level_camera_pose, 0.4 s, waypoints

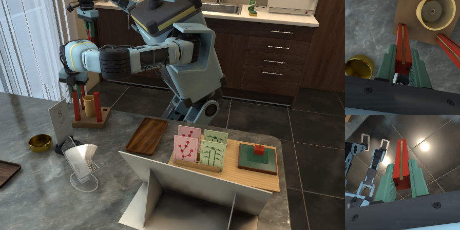R -404 430 1434, 0 100 0, -77 0 64, 20. L -413 608 1111, -10 99 11, 99 10 -4, 20. Base. Camera 783, 1 53 85, 100 -3 0
R399608609500600500423500564020 L397652528490599511599510496020 B500500500

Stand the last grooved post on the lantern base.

R399608609500600500423500564000 L393655532499600501600501496000
